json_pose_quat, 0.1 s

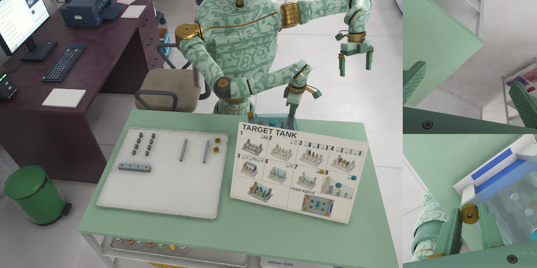R 455 97 113, 0 0 -100, 75 -66 0, 22. L 428 378 231, 38 0 -92, 0 100 0, 110. Base. Camera 1312 -477 1056, -67 13 -73, 28 96 -8
{"right": {"position": [0.455, 0.097, 0.113], "rotation": [0.000, -0.910, -0.414, 0.001], "gripper": 0.022}, "left": {"position": [0.428, 0.378, 0.231], "rotation": [0.196, -0.002, 0.981, -0.002], "gripper": 0.110}, "base": [0.000, 0.000, 0.000]}

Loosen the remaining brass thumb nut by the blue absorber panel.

{"right": {"position": [0.455, 0.097, 0.114], "rotation": [0.004, -0.794, -0.608, 0.000], "gripper": 0.000}}
